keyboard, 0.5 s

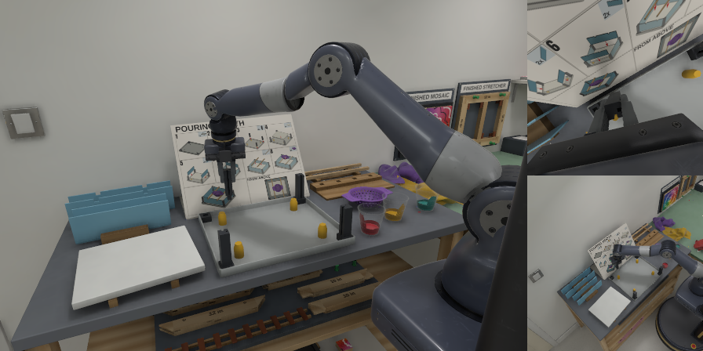R -118 319 883, -1 98 20, 99 -1 10, 22. Base. Camera 443, -1 34 94, 100 4 0

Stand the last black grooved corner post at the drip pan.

> a64 f17 s36 q13 x20
